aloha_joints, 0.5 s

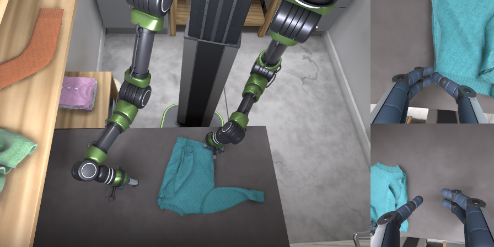R joints 15 20 76 52 -110 82, 563 -239 120, -2 21 -98, 10 -97 -21, 36, tips 0 -27 146, 12 26 147, -12 26 147. L joints -18 -22 114 30 -82 108, 312 110 44, 0 15 -99, 2 -99 -15, 0, tips 0 8 143, 12 -6 145, -12 -5 145. Torso joints 721. Base. Camera 734 -39 1186, -42 -1 -91, -17 98 7
[-0.318, -0.376, 1.985, 0.515, -1.428, 1.883, 0.00, 0.000, 0.008, 0.143, 0.012, -0.006, 0.145, -0.012, -0.005, 0.145, 0.262, 0.356, 1.326, 0.901, -1.926, 1.428, 0.28, 0.000, -0.027, 0.146, 0.012, 0.026, 0.147, -0.012, 0.026, 0.147, 0.721, 0.000, 0.000, 0.000]

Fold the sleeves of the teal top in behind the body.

[-0.533, -0.311, 1.965, 0.321, -1.469, 2.078, 0.00, 0.000, 0.003, 0.141, 0.012, 0.000, 0.143, -0.012, -0.002, 0.143, 0.263, 0.356, 1.325, 0.901, -1.925, 1.428, 0.28, 0.000, -0.027, 0.146, 0.012, 0.026, 0.147, -0.012, 0.026, 0.147, 0.721, 0.000, 0.000, 0.000]
